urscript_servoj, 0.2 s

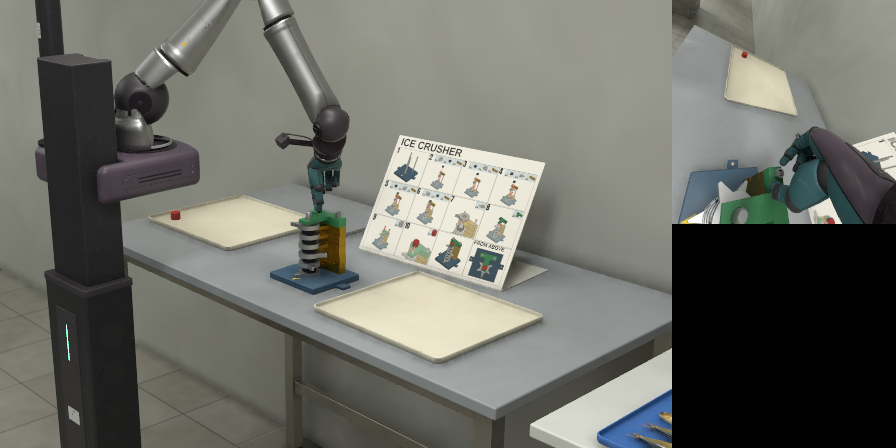R joints 37 44 -17 108 -122 -59 30, 376 -213 162, 0 -1 -100, 57 82 0, 13, tips 15 27 124, 15 67 125, 6 43 74, -10 40 66, -22 39 60. Torso joints 861. Base. Camera -1142 -1862 813, 66 69 -30, 72 -69 0
servoj([0.6372, 0.7635, -0.2924, 1.8884, -2.1246, -1.0311, 0.5190])
rq_move(221)
set_thumb([0.015, 0.027, 0.124])
set_index([0.015, 0.067, 0.125])
set_middle([0.006, 0.043, 0.074])
set_ring([-0.010, 0.040, 0.066])
set_little([-0.022, 0.039, 0.060])
set_torso([0.861])
set_base([0.000, 0.000, 0.0000])

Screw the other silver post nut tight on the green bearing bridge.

servoj([0.6381, 0.7703, -0.2928, 1.8811, -2.1304, -1.0396, 0.5202])
rq_move(220)
set_middle([0.007, 0.044, 0.073])
set_ring([-0.010, 0.041, 0.065])
set_little([-0.021, 0.039, 0.060])
set_base([0.000, 0.000, -0.0002])
